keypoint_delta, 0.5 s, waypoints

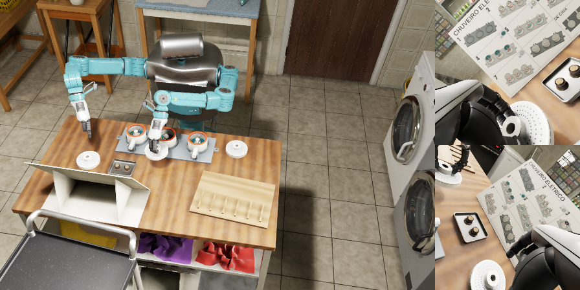R -550 1266 1320, 0 100 0, 30 0 -95, 47, tips 15 5 125, 15 89 125, 6 43 75. L -245 1306 1254, -1 100 -1, 17 1 99, 28, tips 15 -26 124, 21 -70 125, 4 -69 125. Base. Camera 1418, 2 72 70, 100 -2 0

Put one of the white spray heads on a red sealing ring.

R500500500499500504501501495t500500500i500501500m500500499 L527482606494499487510500516t504465485i499525491m501513495 B500500500
